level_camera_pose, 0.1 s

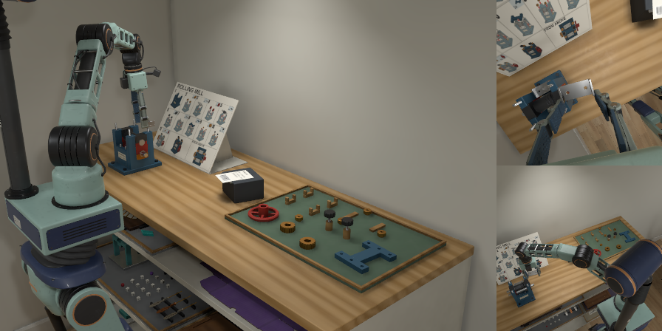R -400 611 2058, 6 100 2, 45 -1 -89, 67. Base. Camera 830, 0 36 93, 100 1 0
R400653765506600502545499411067 B500500500

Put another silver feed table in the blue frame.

R387650771506600503555499416057
